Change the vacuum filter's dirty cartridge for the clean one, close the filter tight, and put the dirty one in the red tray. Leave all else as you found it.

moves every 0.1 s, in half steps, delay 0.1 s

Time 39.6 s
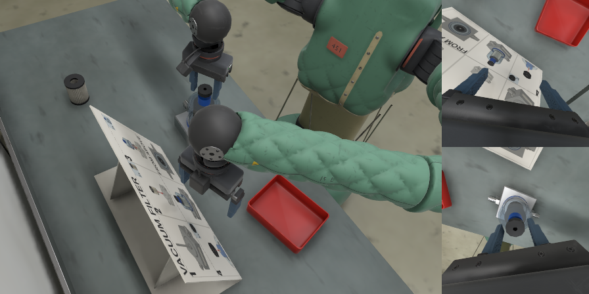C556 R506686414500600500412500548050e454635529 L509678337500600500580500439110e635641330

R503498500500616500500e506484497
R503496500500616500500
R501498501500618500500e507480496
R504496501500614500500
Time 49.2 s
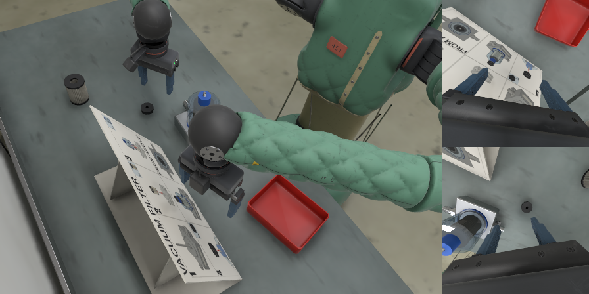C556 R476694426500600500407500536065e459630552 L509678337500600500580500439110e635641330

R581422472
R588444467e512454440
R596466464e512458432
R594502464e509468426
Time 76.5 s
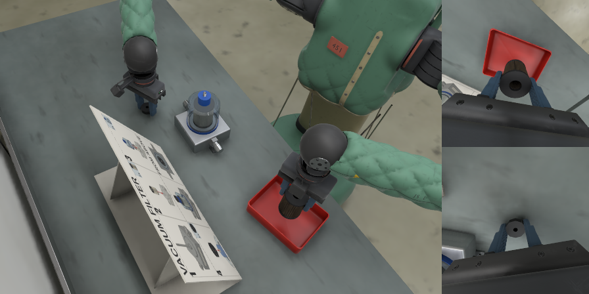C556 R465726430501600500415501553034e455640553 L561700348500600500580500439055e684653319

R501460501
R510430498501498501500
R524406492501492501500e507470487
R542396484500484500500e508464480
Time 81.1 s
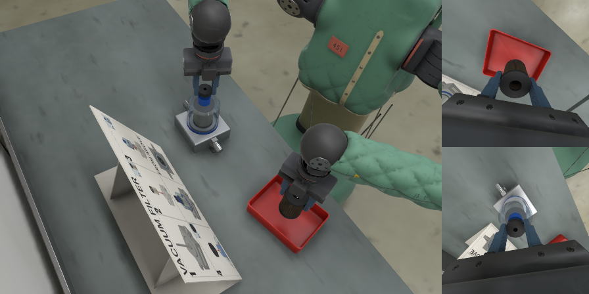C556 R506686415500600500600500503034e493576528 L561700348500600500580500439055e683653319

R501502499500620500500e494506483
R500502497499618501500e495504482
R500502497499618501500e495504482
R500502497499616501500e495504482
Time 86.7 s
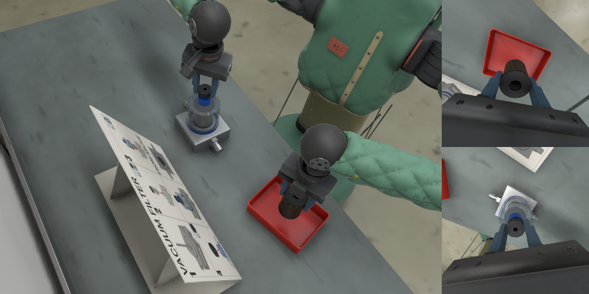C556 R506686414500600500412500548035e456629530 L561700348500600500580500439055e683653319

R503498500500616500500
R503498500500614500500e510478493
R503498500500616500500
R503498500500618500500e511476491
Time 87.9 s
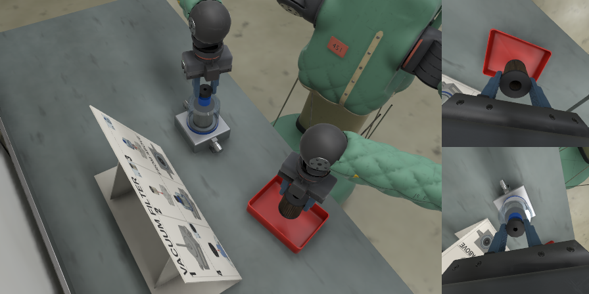C556 R506686415500600500599500513034e466609532 L561700348500600500580500439055e683653319

R501498499500618500500e524462486
R501498499500614500500
R501498499500616500500
R501498499501618501500e536452482
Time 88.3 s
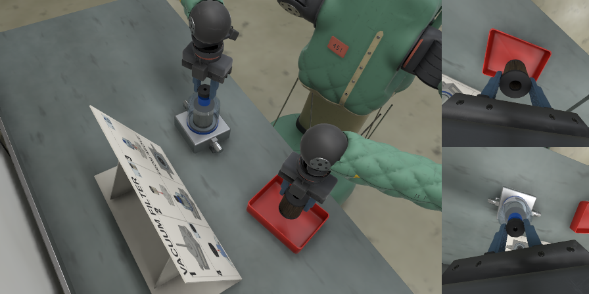C556 R506686415501600500576500435034e473599532 L561700348500600500580500439055e683653319

R501498499500618500500
R501498499500618500500
R501498499501616501500e546442474
R501498499501616501500
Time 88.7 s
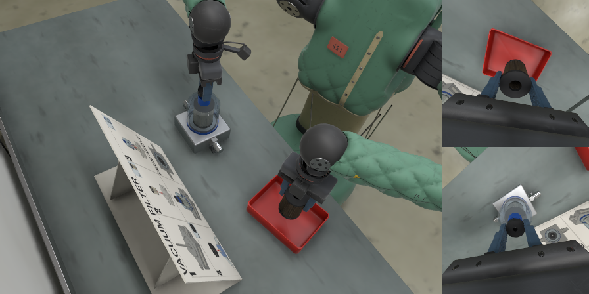C556 R506686414500600500502500400034e482588531 L561700348500600500580500439055e683653319

R501498499501616501500
R501498499500606500500
R500498500500568500500
hold
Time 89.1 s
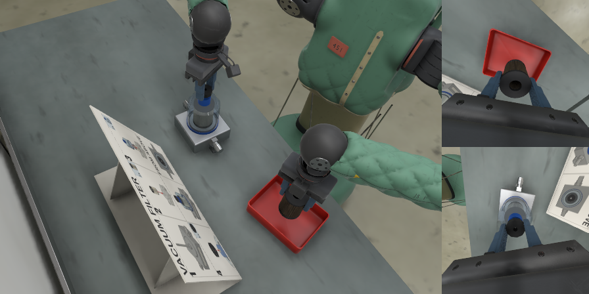C556 R506686414500600500431500428034e493576529 L561700348500600500580500439055e683653319

R500498500500504500500
hold
R501498499500500500516
hold
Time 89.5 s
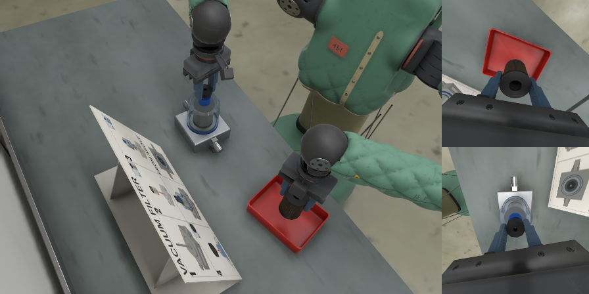C556 R506686414500600500427500432034e494576528 L561700348500600500580500439055e683653319

hold
hold
R503498503500492500500
R502496504500452500500
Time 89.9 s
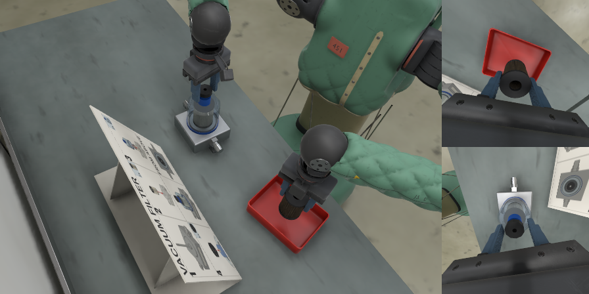C556 R506686414500600500427500431050e494576528 L561700347500600500580500439055e683653319

R502498504500410500500
R500500503500388500500
R499498501500384500500e433570498
R501496501500386500500
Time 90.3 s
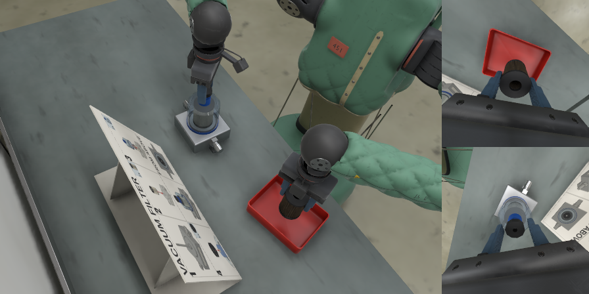C556 R506686414500600500492500400050e482588531 L561700348500600500580500439055e683653319

R501498501500382500500
R504498501500384500500e452560490
R503498500500382500500
R501498501500384500500
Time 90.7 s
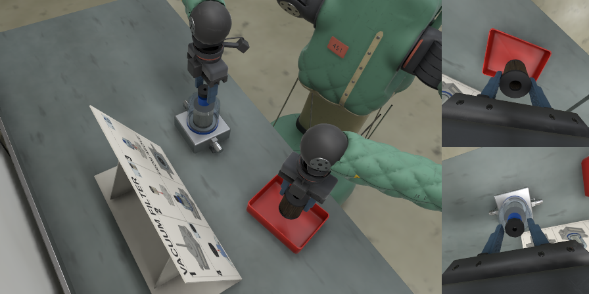C556 R506686414500600500568500427050e472600532 L561700348500600500580500439055e684653319

R501498501500382500500e464552489
R501498501500386500500
R501498501500386500500e470548486
R501496501500384500500
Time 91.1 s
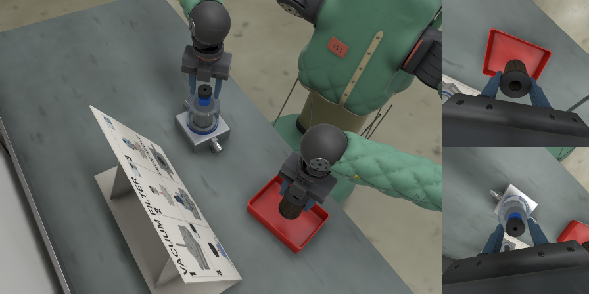C556 R506686414500600500600500503050e466609532 L561700348500600500580500439055e684653319

R504498501500384500500e475544485
R503498500500384500500
R501498501500386500500e480538484
R501496501500386500500
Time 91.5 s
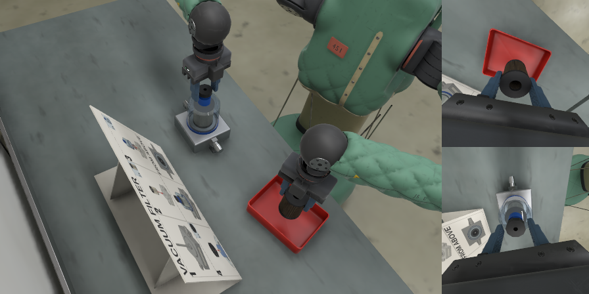C556 R506686414500600500565500576050e462617532 L561700348500600500580500439055e684653319

R503498503499382501500e481538485
R503498500499384501500
R503498500500386500500e482536484
R503496500500386500500
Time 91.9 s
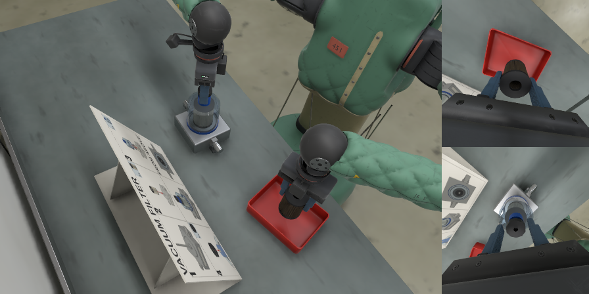C556 R506686414500600500497500600050e459622531 L561700348500600500580500439055e684653319

R501498501500384500500e484536485
R501498501500384500500
R503498503500384500500e487534485
R504496501500382500500
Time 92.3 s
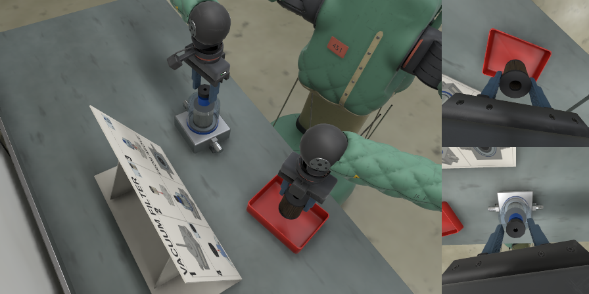C556 R506686414500600500424500565050e456628530 L561700348500600500580500439055e684653319

R503498500500390500500e490528485
R503496500500428500500
R501498501500472500500
hold
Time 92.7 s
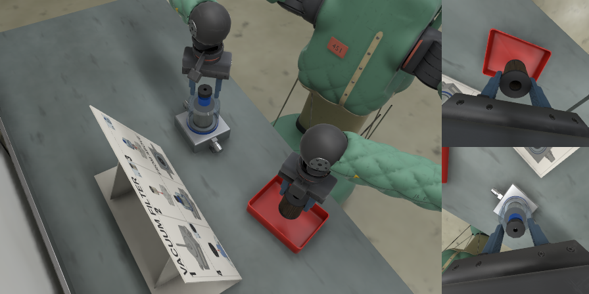C556 R506686414500600500400500508050e455633529 L561700348500600500580500439055e684653319

R501496501500502500460
R503496500500500500460
R503496500500500500460
R503498500499500501460
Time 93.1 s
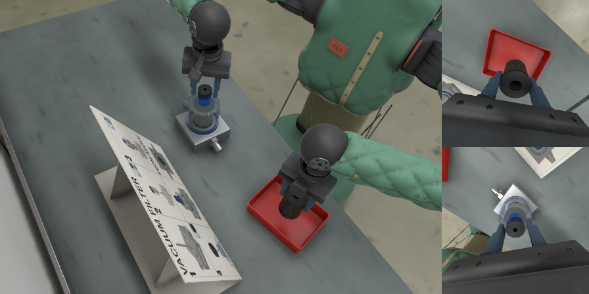C556 R506686414500600500400500508036e455633529 L561700348500600500580500439055e684653319

R501498501499500501490
R501498501500500500490
R501498501500508500490
R501498501500548500500e501496490
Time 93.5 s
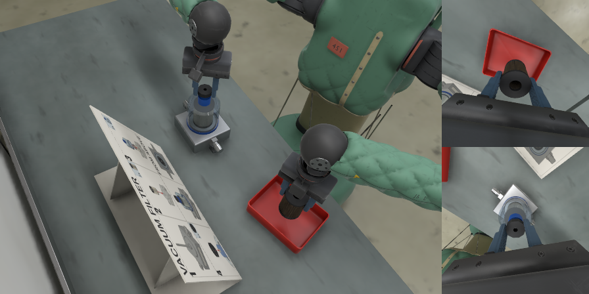C556 R506686414500600500400500510035e455633530 L561700348500600500580500439055e684653319

R501498501500590500500
R503498503500610500500e508480494
R504498501500616500500
R504498501500614500500e510478493
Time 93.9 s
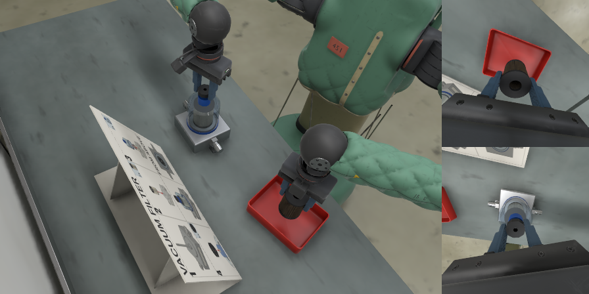C556 R506686414500600500432500573035e457628531 L561700348500600500580500439055e684653319

R504498501500616500500
R504498501500616500500e510476493
R504498501500614500500
R506498500500618500500e511474491
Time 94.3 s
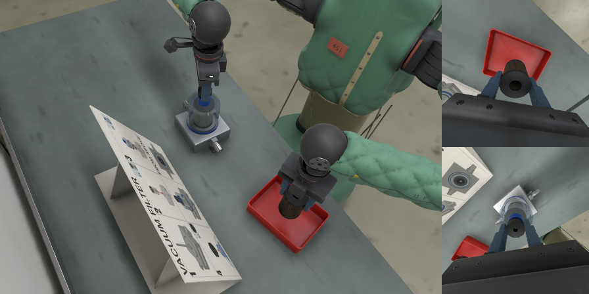C556 R506686414500600500508500600035e459622532 L561700348500600500580500439055e683653319

R504498498500618500500
R504498498500618500500e514470491
R504498498500616500500
R504498498500618500500e515470490
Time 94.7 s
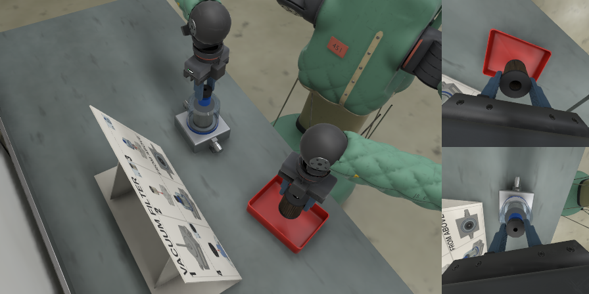C556 R506686415500600500573500568034e462617532 L561700348500600500580500439055e683653319

R503498497500616500500
R503498497500616500500
R503498497500618500500e522462488
R503498497500616500500
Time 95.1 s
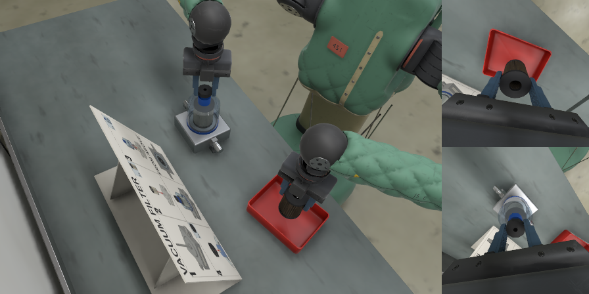C556 R506686415500600500600500491034e466609532 L561700348500600500580500439055e683653319

R503498497500614500500e526460486
R503498497499616501500
R501498499500616500500e532454483
R501498499500614500500
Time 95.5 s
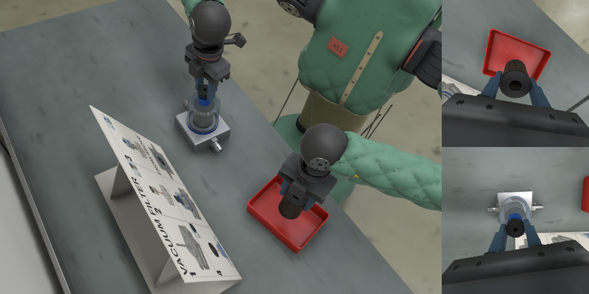C556 R506686415500600500560500420034e472600532 L561700348500600500580500439055e683653319

R501498499500616500500e539450479
R501498499501618501500
R501498499501616501500
R501498499501616501500e554442471
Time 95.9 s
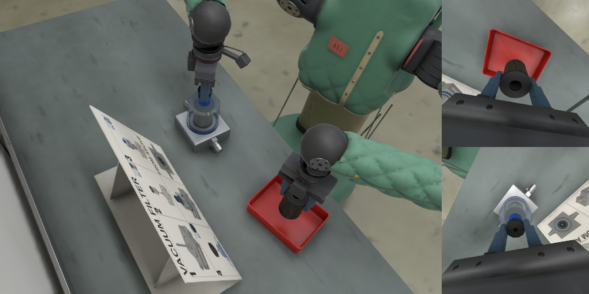C556 R506686414501600500471500404034e484586531 L561700348500600500580500439055e683653319

R500498500501608501500
R500498500501570501500
R500498500501530501500
hold
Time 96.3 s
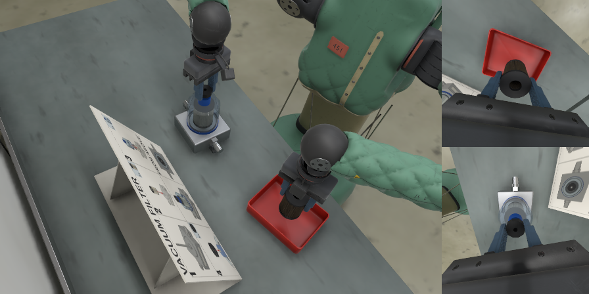C556 R506686414500600500427500432034e492578529 L561700347500600500580500439055e683653319

hold
R500498500500498500516
hold
hold
hold
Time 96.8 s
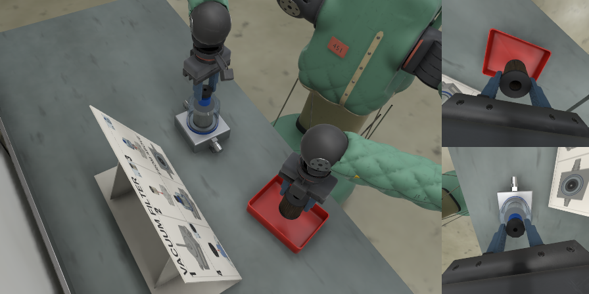C556 R506686414500600500427500432049e492578529 L561700348500600500580500439055e683653319

R503498503500492500500
R503496503500454500500
R503498503500410500500
R500498503500386500500
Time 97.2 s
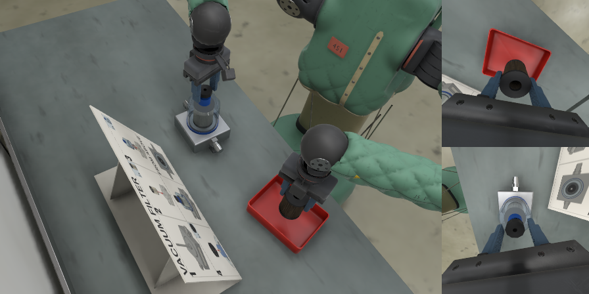C556 R506686414500600500436500423050e490579529 L561700348500600500580500439055e683653319

R500500503500382500500
R501498501500386500500e442566495
R503496500500386500500
R501496501500386500500
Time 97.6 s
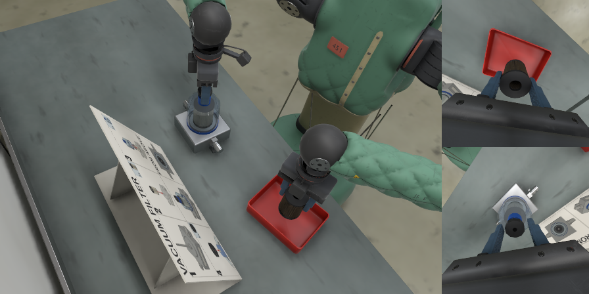C556 R506687414500600500514500401050e478592532 L561700348500600500580500439055e683653319

R501498501500386500500
R503498503500382500500e460556487
R501498501500384500500
R501498501500382500500
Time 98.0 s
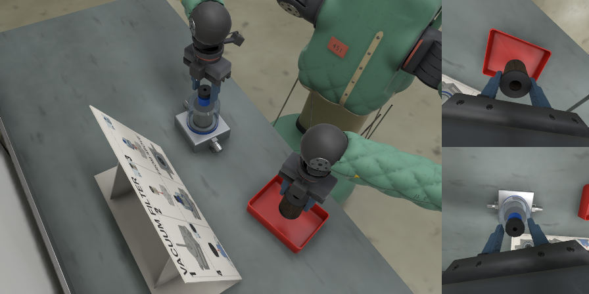C556 R506686414500600500582500443050e470603532 L561700348500600500580500439055e684653319

R503498500500386500500e473546485
R504498501500384500500
R501498501500386500500e475544485
R501496501500384500500
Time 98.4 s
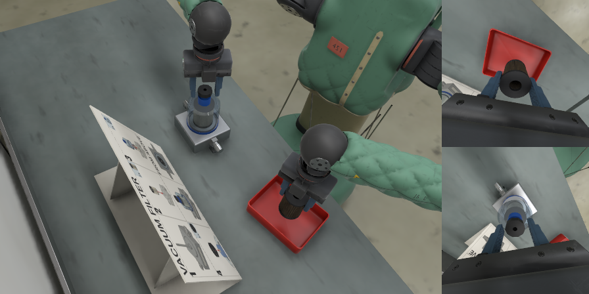C556 R506687414500600500597500523050e464612532 L561700348500600500580500439055e684653319

R501498501500382500500e480538484
R503498500500382500500
R503498500499386501500e482536484
R503496500499382501500
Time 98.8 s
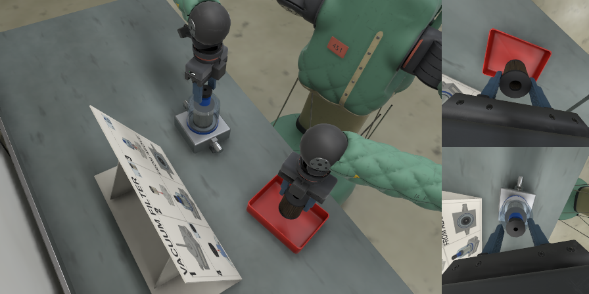C556 R506687414501600500548500588050e461619532 L561700348500600500580500439055e684653319

R503498503500382500500e482538484
R501498501500382500500
R501498501500384500500e485534484
R501496501500384500500
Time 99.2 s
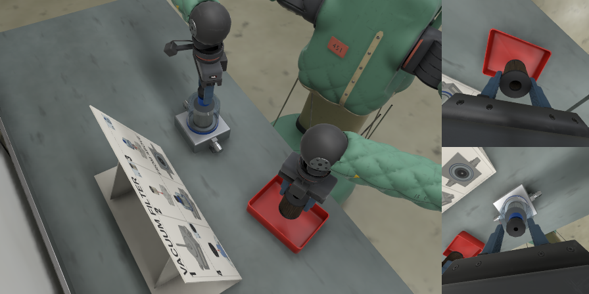C556 R506687414500600500466500594050e457626531 L561700348500600500580500439055e684653319

R503498500500382500500e487532485
R503498500499384501500
R504498501500392500500e488530486
R504496501500430500500
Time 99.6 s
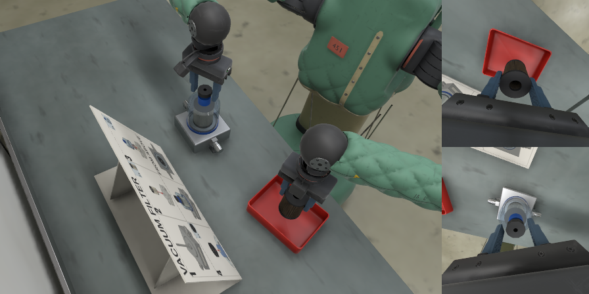C556 R506687414500600500404500529050e455632530 L561700348500600500580500439055e684653319

R501498501500472500500
hold
R501496501500500500460
R503496500500502500460
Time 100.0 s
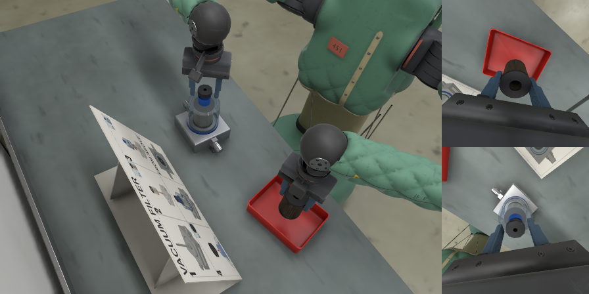C556 R506687414500600500400500508050e454633529 L561700348500600500580500439055e684653319

R503498500500502500460
R501498501500500500460
R501498501500500500490
R501498501500500500490
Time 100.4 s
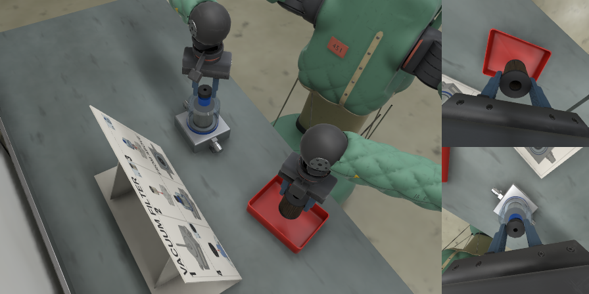C556 R506687414500600500400500508035e454633529 L561700348500600500580500439055e684653319

R501498501500508500490
R501498501500546500500
R501498501500588500500e505486494
R503498503500612500500
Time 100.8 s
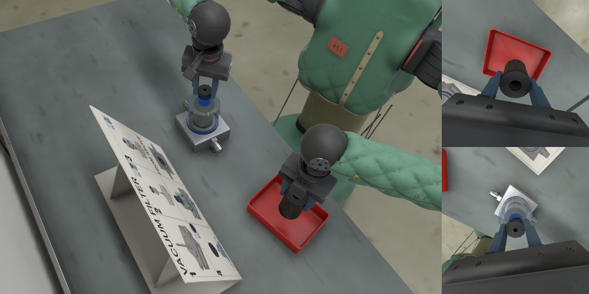C556 R506687414500600500408500538035e455631530 L561700348500600500580500439055e684653319

R503498503500618500500e508480494
R504498501500618500500
R504498501500616500500e508478491
R504498501500616500500
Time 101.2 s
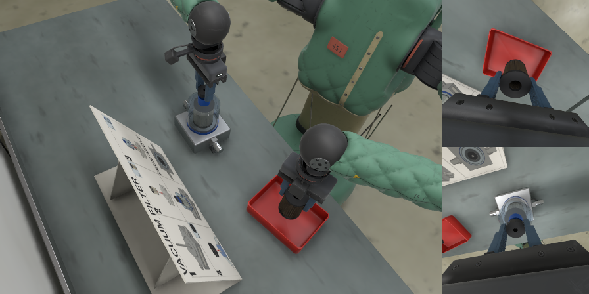C556 R506687414500600500457500590035e457627531 L561700348500600500580500439055e684653319

R504498501500616500500e511476491
R506498500500618500500
R504498498500616500500e512474490
R504498498500618500500
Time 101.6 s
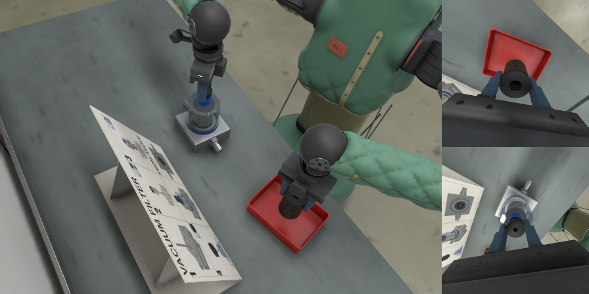C556 R506687415500600500539500592035e460621532 L561700348500600500580500439055e683653319

R504498498500616500500e515470490
R504498498500618500500
R503498497500614500500e517468488
R503498497500618500500
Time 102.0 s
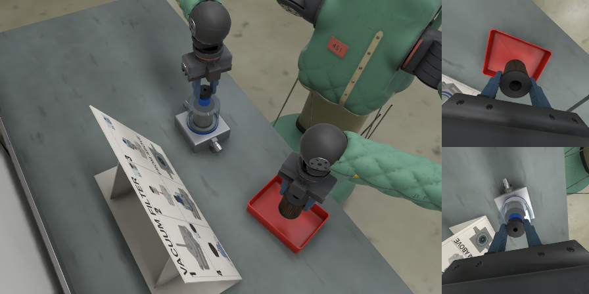C556 R506687415500600500594500533034e463614532 L561700348500600500580500439055e683653319

R503498497500616500500e521464487
R503498497500616500500
R503498497500618500500e525460485
R501498499500616500500
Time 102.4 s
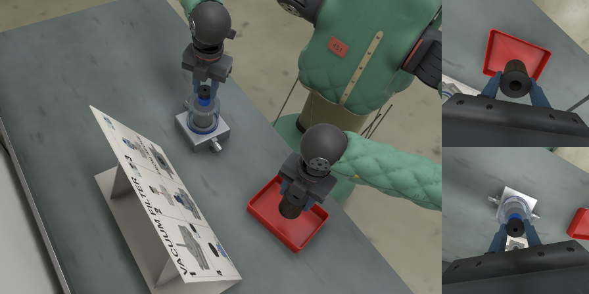C556 R506687415500600500588500452034e468606532 L561700348500600500580500439055e683653319

R501498499500618500500e531456485
R501498499500618500500
R501498499500616500500
R501498499500616500500e543446477
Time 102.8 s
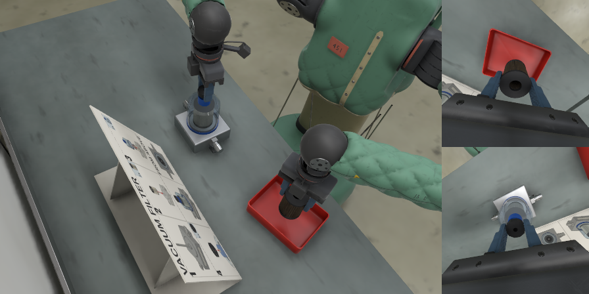C556 R506687415500600500522500403034e475596532 L561700348500600500580500439055e683653319

R501498499501614501500
R501498499501616501500
R501498499500610500500e553446470
R500498500500570500500
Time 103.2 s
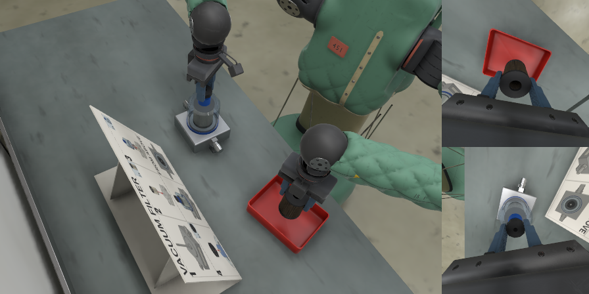C556 R506687414500600500436500423034e488581530 L561700348500600500580500439055e683653319

R500498500501526501500
hold
R500498500500500500500
R500498500500500500516
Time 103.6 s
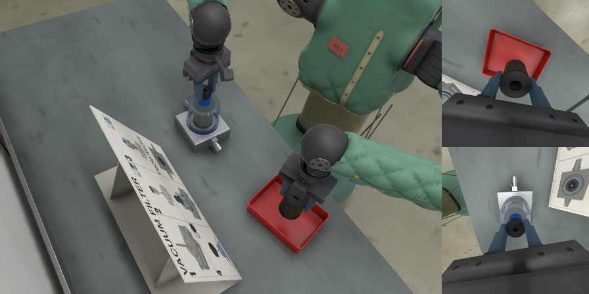C556 R506687414500600500427500432034e490579529 L561700348500600500580500439055e683653319

hold
hold
hold
R503496503500492500500
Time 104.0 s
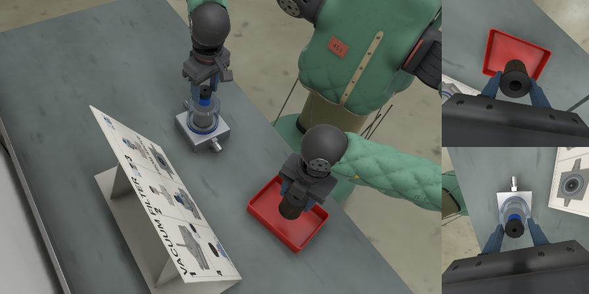C556 R506687414500600500427500432050e491579529 L561700347500600500580500439055e683653319

R503496503500454500500
R501498501500416500500
R501500501500396500500
R501500501500390500500
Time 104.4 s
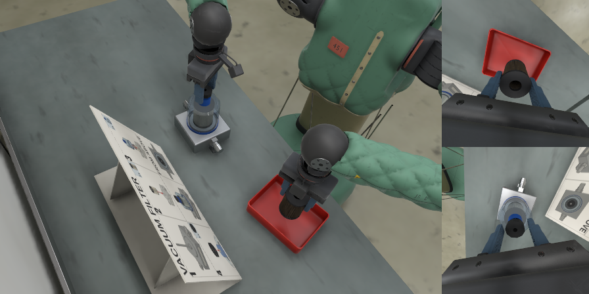C556 R506687414500600500460500409050e486583530 L561700348500600500580500439055e684653319

R501498501500390500500e443566496
R501496501500390500500
R501496501500390500500
R501498501500392500500
